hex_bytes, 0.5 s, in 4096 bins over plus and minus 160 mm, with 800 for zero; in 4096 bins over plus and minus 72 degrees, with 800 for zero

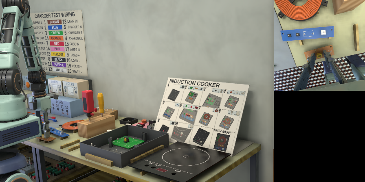R -490 571 1811, 0 100 0, 76 0 -65, 34. Base. Camera 613, -1 21 98, 100 7 0

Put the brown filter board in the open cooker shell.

7FF7FF80B80C804800EF3800800800
